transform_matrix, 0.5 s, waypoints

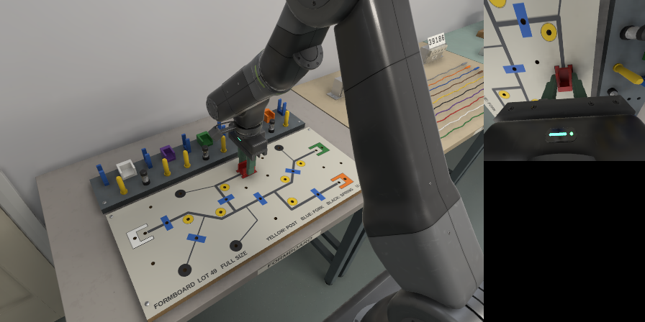R 570 -33 21, 0 0 -100, 100 -1 0, 27. Base. Camera 100 306 591, 60 -41 -69, -55 -83 2
matrix: 0.007 1.000 -0.001 0.570 1.000 -0.007 -0.001 -0.033 -0.001 -0.001 -1.000 0.021; gripper: 0.027
base: 0.000 0.000 0.000

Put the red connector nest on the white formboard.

matrix: 0.007 1.000 -0.002 0.570 1.000 -0.007 0.000 -0.033 0.000 -0.002 -1.000 0.020; gripper: 0.042
